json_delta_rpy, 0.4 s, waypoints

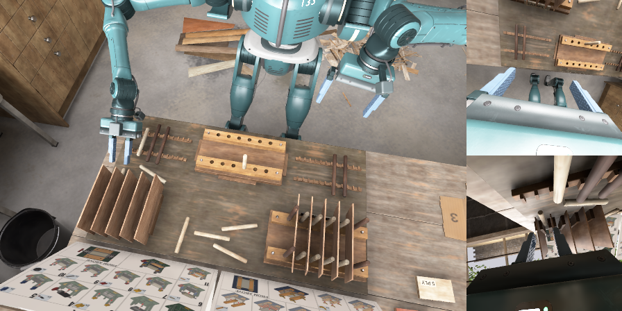R 605 -394 72, 81 7 -58, -8 100 1, 36. L 412 195 287, 17 -13 -98, -4 -99 13, 110. Base. Camera 893 35 874, -43 -11 -90, -24 97 0

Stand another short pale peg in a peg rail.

{"right": {"position": {"x": 3.1, "y": -2.5, "z": -7.0}}, "left": {"position": {"x": -0.1, "y": 0.2, "z": 0.0}}}
